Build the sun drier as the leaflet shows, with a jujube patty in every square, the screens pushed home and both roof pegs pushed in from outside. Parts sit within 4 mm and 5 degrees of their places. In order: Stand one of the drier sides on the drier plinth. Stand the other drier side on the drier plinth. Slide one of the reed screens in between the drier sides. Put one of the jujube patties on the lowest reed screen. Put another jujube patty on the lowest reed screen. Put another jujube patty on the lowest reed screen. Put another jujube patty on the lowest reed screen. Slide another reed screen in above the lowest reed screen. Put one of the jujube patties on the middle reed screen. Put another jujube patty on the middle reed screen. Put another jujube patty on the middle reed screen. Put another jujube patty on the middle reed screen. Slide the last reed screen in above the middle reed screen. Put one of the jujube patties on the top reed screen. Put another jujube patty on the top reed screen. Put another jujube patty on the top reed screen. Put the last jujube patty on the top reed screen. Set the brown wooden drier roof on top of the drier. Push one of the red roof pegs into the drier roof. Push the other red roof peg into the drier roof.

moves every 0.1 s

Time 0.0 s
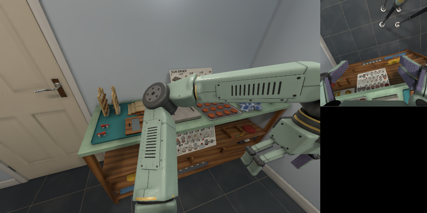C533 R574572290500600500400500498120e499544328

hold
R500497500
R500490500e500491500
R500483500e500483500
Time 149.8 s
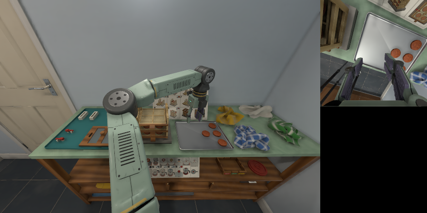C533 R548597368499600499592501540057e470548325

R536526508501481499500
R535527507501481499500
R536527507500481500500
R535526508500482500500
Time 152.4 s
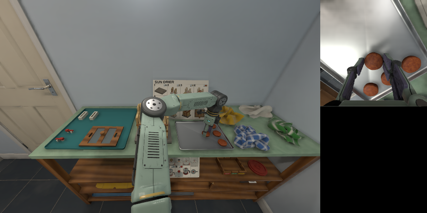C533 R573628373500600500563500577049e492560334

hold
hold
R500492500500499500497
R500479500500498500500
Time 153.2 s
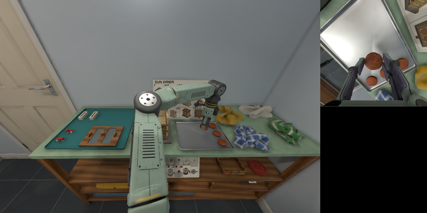C533 R567614374500600500557500582047e486552331

R460465507499490500500
R460465507499490500500e474493491
R459464507500489501500e475499493
R459464507500489501500
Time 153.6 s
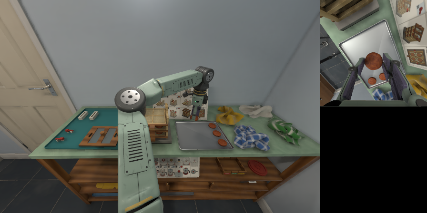C533 R547596377500600500541499591047e474547326

R460464508499490500500
R460465507499490500500
R459465507500490501500
R459465507500489501500
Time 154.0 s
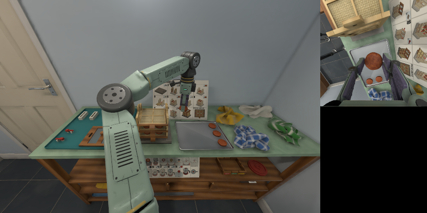C533 R530580380500600500526500596047e466541320

R457467507500489500500
R455472508500490500500
R452481509500490501500
R452497509500489501500
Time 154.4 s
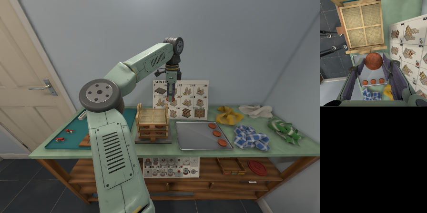C533 R510568384501600500511500599047e460536314

R457517507500490501500
R469537505500493500500
R484545503500495500500
R494543502
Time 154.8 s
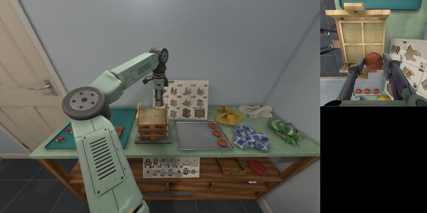C533 R497581386500600500499500600047e450542311

R499533500
R501523499
R500513500
hold
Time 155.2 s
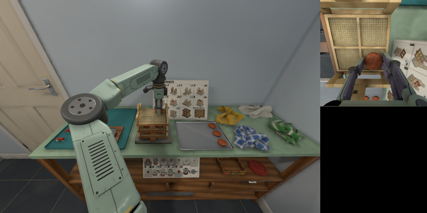C533 R496592386500600500498500600047e447546311

R500501500
hold
hold
R500500500500500500510
hold
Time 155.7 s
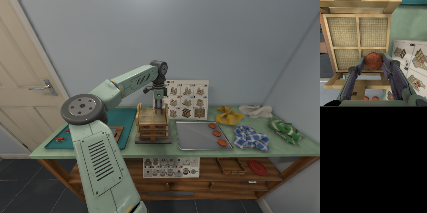C533 R496592386500600500498500600047e447546311

hold
hold
hold
hold
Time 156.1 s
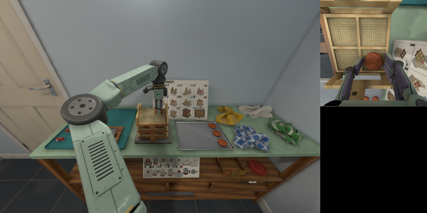C533 R496592386500600500498500600057e447546311

R500493500
R500480500
R504466499
R510455498e517484503
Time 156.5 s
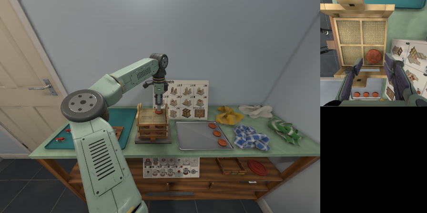C533 R497582386500600500498500600057e449543311

R522456497500501500500
R537469495
R548487494500501500500
R552506493500502500500
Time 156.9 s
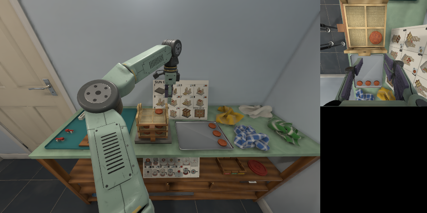C533 R514571384500600500500500600057e460537314

R552520493
R550526493500501500500
R548528494500501500500
R548529494500502500500
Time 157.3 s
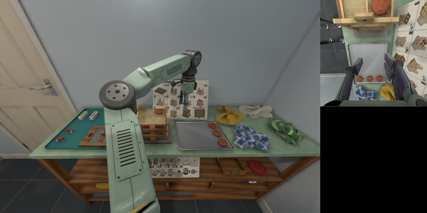C533 R536583381500600500502500600057e469540320

R548530493
R547529493500501499500
R547528493500501499500
R549529493500502500500
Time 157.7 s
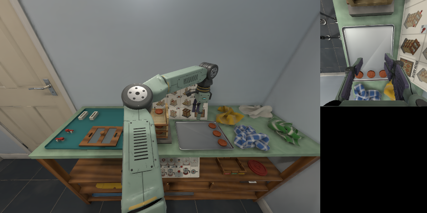C533 R556595378500600500504500600057e481544327

R549529494
R547528494501501499500
R547529493501501499500
R548529493500502499500
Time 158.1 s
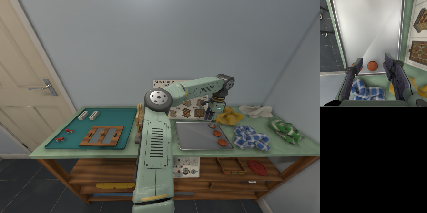C533 R577608375499600500506500600057e496550331

R544527494
R537522495
R524514497501501500500
R511506499
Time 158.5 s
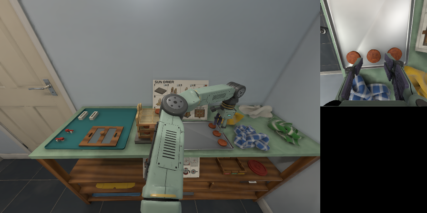C533 R591616373499600500508500600057e510556332

hold
hold
R499500500
R500507500
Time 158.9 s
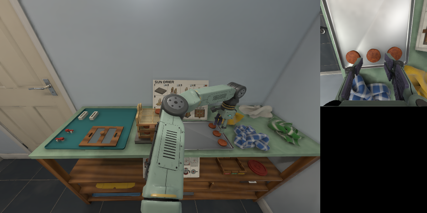C533 R591616373500600500508500600057e511557332

R500520499e497513504
R500527499
R500525500
R500516500
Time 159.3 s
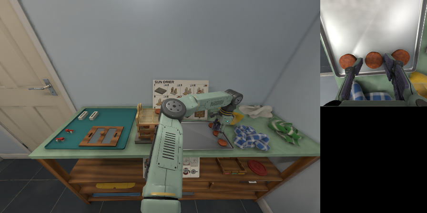C533 R591627373499600500508500600057e510562334

hold
R500501500
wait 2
R500500500500500500488
hold
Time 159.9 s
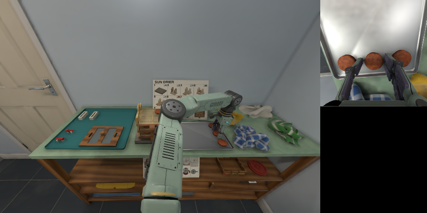C533 R591628373500600500508500600057e510563334

hold
hold
hold
hold
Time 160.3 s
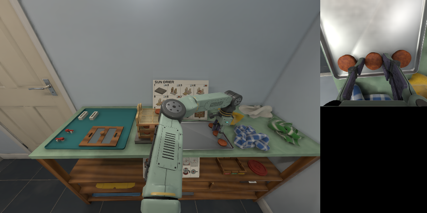C533 R591627373500600500508500600047e510563334

R500493500500500500497
R500479500
R492468500500499499500
R477466499
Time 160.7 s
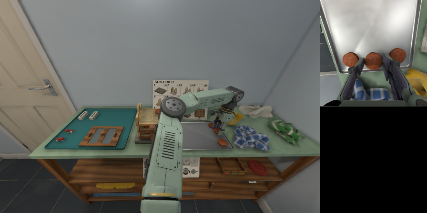C533 R590620373500600500508500600047e508559333

R463468499500499500500
R457469498500499500500
R455469497499498501500
R453468498
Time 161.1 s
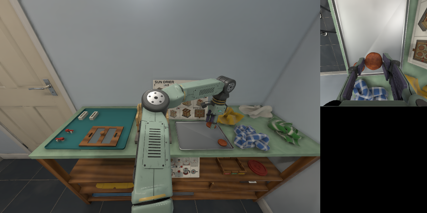C533 R575608372501600501506499600047e492550331

R453469498499499500500
R453470498
R454470498499499500500
R453469498499498501500
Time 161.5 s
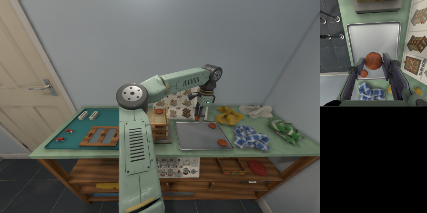C533 R553593371501600500504500600047e475543324

R452469498
R453469498500499501500
R453470498500499500500e471491481
R453470498499499500500e474493482
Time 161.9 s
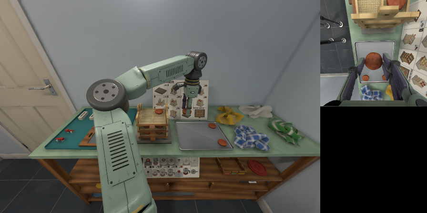C533 R532579370501600501502499600047e462537316

R452472498499498501500e475493480
R452474498
R450482498
R448495498500499500500
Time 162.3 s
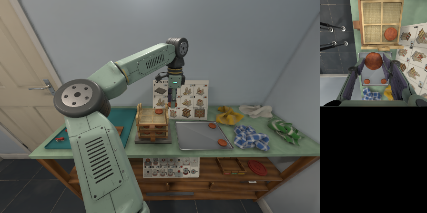C533 R512569369500600500500500600047e451534307

R454515498499498500500
R468534498
R482545499
R493544500
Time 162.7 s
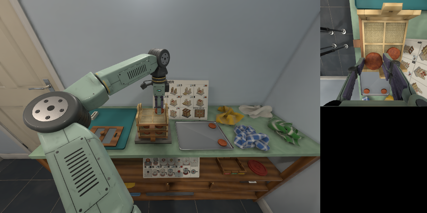C533 R497581368500600500499500600047e440540301

R499535500e491517502
R500524500e494513502
R500514500e496507501
Re498502500
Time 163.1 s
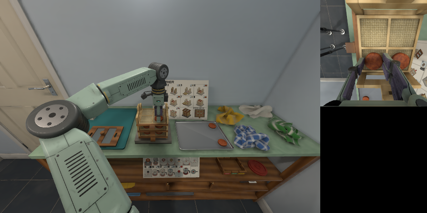C533 R496592368500600500499500600047e437546302

hold
hold
R500500500500500500510
hold
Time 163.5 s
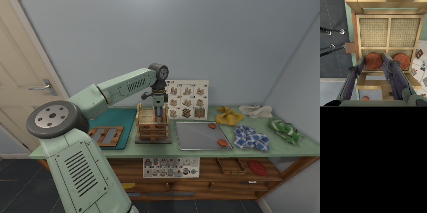C533 R496593368500600500499500600050e437546302

hold
hold
R500493500
R500482500
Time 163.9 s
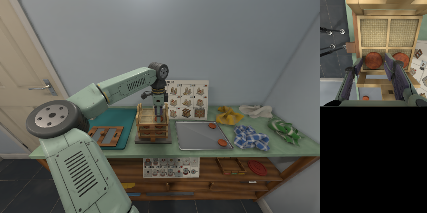C533 R496590368500600500499500600057e437546302

R501468500
R503457500
R512455498500501500500
R525462496500503500500
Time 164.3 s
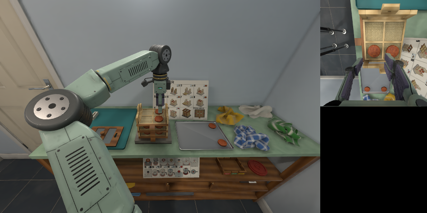C533 R500573368500600500500500600057e442538302

R538478495500504500500
R546498494500505500500e523497517
R548514494500505501500
R548523494500505500500e519513523
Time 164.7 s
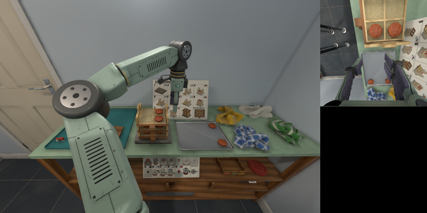C533 R517572366500600500506500600057e452535308

R546526494500505500500e517521526
R546528493500505499500e520519525
R546528494500505499500e523512520
R544527494501505500500e524509517
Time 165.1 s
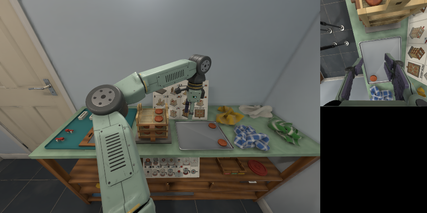C533 R539585363500600500515500599057e461542318

R545527493501505500500
R545527494500504499500
R544527494500504499500
R544527494500505499500
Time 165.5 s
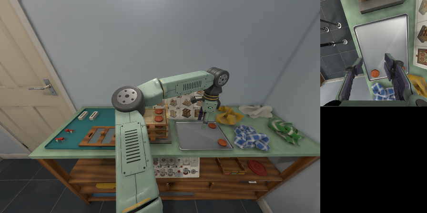C533 R556595360500600500520500598057e474546326

R545527494500505499500
R545527494500505500500
R545527493501505500500
R544526494501505499500
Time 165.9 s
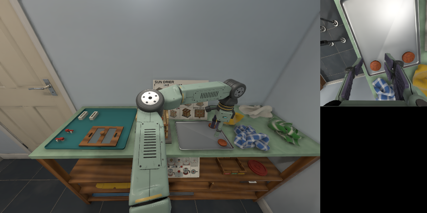C533 R579609357499600500529500596057e490551331

R542524494500505499500
R533520496500504499500e529515505
R523514497e519512503
R510506499
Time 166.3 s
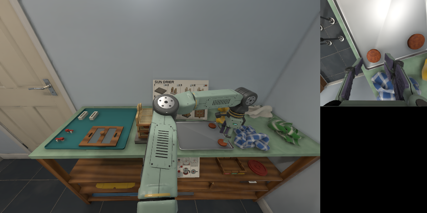C533 R591616355500600499533501594057e503557333

hold
hold
hold
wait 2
R499500501
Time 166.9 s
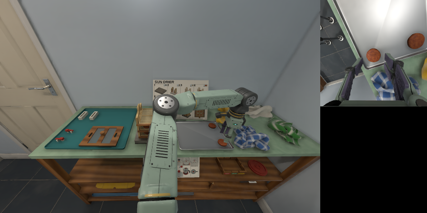C533 R591616356500600500533500594057e503557333

hold
hold
hold
R500514500
R500526500
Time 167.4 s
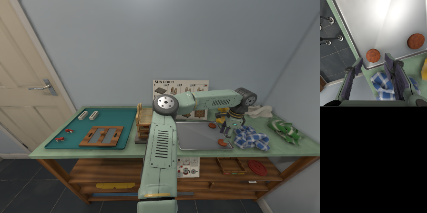C533 R591618356500600500533500594057e503558334

R500528500
R500521500
R500512500
hold
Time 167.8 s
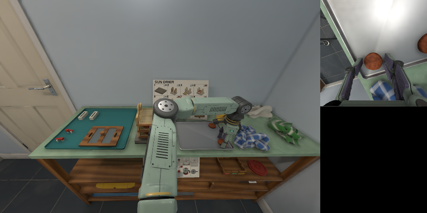C533 R591627356500600500533500594057e503562335

hold
hold
R500500500500500500488
hold
hold
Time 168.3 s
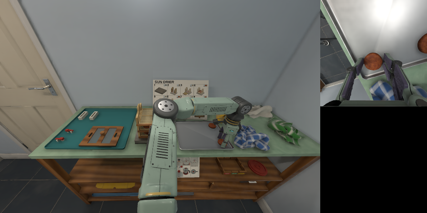C533 R591627356500600500533500594049e503562335

hold
hold
R500500500500500500497
R500492500
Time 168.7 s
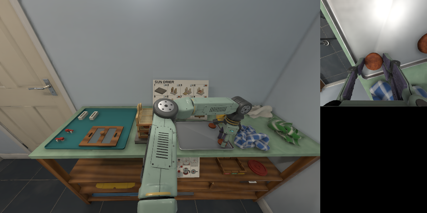C533 R591627356500600500533500594047e503562335

R500478500500499500500
R491468502501498500500
R477466506500497500500
R464467510500496500500
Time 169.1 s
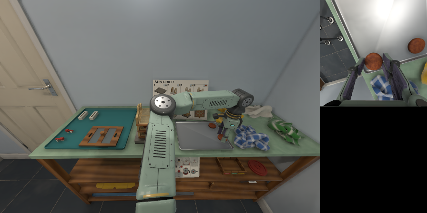C533 R587616357500600500530500595047e499556333

R456469512500496500500
R455470512499496501500
R455470512499496501500
R454471512500496501500e466490490
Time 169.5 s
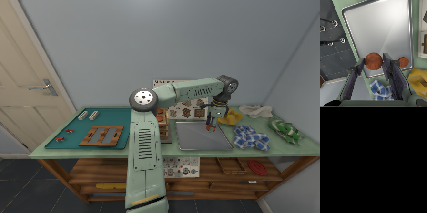C533 R567602362500600500524500597047e483549329

R454470513500495500500
R453470513499495500500
R454470513499496501500
R454470513500496501500
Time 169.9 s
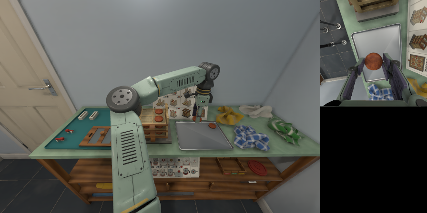C533 R547590367500600500518500598047e470545323

R454470513500495500500
R453469512500495500500
R453470513500496501500
R453474513500496501500
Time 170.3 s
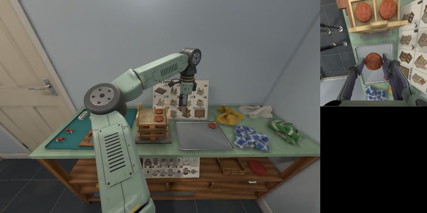C533 R527576373501600500511499599047e460540317

R450478514500495501500
R448486514500495500500e482501490
R446495515500496500500
R447507514500496501500
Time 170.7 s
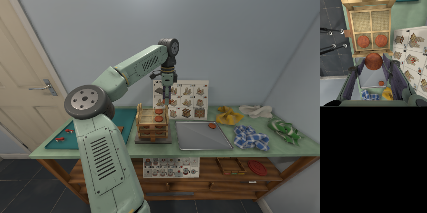C533 R504570379501600500504500600047e452540311

R449516514500496501500
R452522513500496501500
R455526513
R464530510
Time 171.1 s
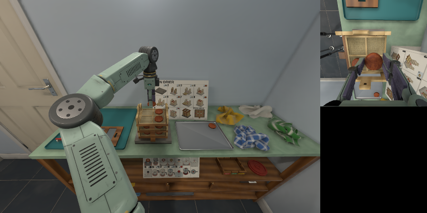C533 R483579385500600500499500600047e444545308

R483532504500500500500
R495530501
R499524500
R500514500
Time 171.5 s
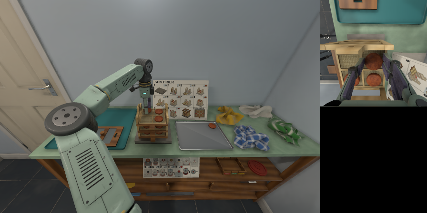C533 R478591386500600500499500600047e439551307

hold
hold
hold
hold
R500500500500500500510
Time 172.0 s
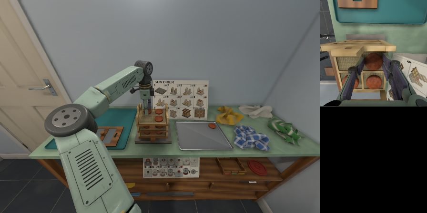C533 R478593386500600500499500600047e439551307

hold
hold
hold
R500498500
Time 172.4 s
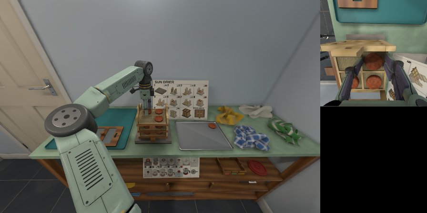C533 R478593386500600500499500600057e439551307

R500488500
R502477500
R508471501
R517470501
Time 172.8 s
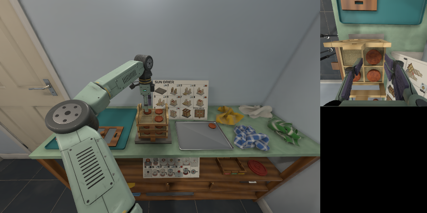C533 R480584386500600500499500600057e442548307

R531474502500505500500
R541480502500511500500
R545484502500515500500
R547485502500517500500e529497518
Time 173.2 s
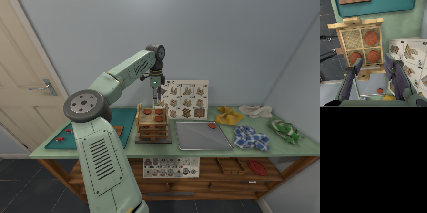C533 R496575387500600500513500599057e452543313

R547490502500518500500
R547496502500519500500
R545504503500518500500
R546512502500518500500
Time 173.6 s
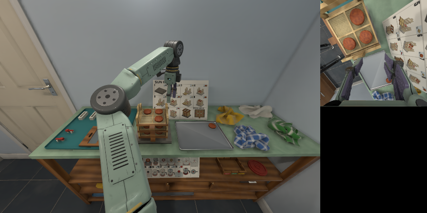C533 R516573388500600500540500592057e465543321

R544519502501518500500
R543523502501519500500
R542525502500519500500
R541525502500518499500
